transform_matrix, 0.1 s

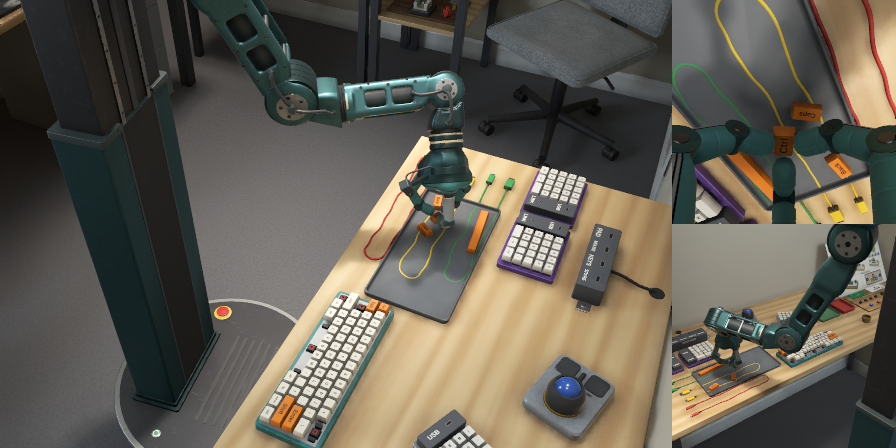R 483 88 857, 0 0 -100, -40 92 0, 16, tips 0 -17 137, 15 9 137, -12 7 135. Base. Camera 602 -924 1784, -22 69 -69, 95 30 0
matrix: -0.916 -0.401 -0.003 0.483 -0.401 0.916 0.001 0.088 0.002 0.002 -1.000 0.857; gripper: 0.016; thumb: 0.000 -0.017 0.137; index: 0.015 0.009 0.137; middle: -0.012 0.007 0.135
base: 0.000 0.000 0.000

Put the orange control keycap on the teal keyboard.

matrix: -0.832 -0.554 -0.003 0.450 -0.554 0.832 0.000 0.030 0.002 0.002 -1.000 0.859; gripper: 0.002; thumb: 0.000 -0.015 0.136; index: 0.012 0.007 0.135
